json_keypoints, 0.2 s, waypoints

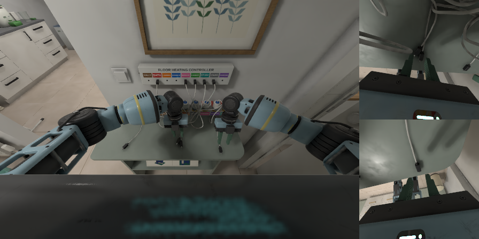R 400 -220 73, -38 2 -92, -3 -100 0, 33. L 446 8 67, -15 -10 -98, -5 -99 11, 30. Base. Head 0 51. Camera 106 0 605, 64 0 -77, 0 -100 0
{"right": {"points": [446.3, -221.5, 183.7, 401.1, -193.4, 73.0, 399.3, -245.9, 72.8]}, "left": {"points": [463.9, 19.4, 185.2, 444.7, -17.1, 69.8, 447.1, 32.2, 64.5]}, "base": [0.0, 0.0, 0.000], "head": [0.000, 0.883]}

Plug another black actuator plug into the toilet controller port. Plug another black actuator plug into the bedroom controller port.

{"right": {"points": [445.3, -220.8, 175.7, 399.2, -194.2, 65.0, 399.2, -246.8, 64.8]}, "left": {"points": [464.1, 19.6, 185.3, 444.9, -17.0, 69.9, 447.2, 32.3, 64.6]}, "head": [-0.001, 0.881]}
